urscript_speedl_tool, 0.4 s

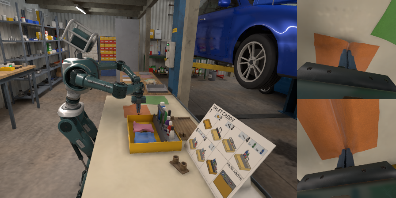R -61 545 1338, 0 100 0, 99 0 16, 2. L -97 545 1538, -1 100 -1, 99 1 17, 2. Base. Camera 588, 1 31 95, 100 -4 0

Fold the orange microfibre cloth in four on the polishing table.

speedl(in_tool([0.003, 0.000, -0.107, 0.00, 0.00, 0.00]), a=5) # right
rq_move(255) # right
speedl(in_tool([-0.001, 0.001, -0.107, 0.00, 0.00, 0.00]), a=5) # left
rq_move(255) # left
set_base([0.000, 0.000, 0.000])
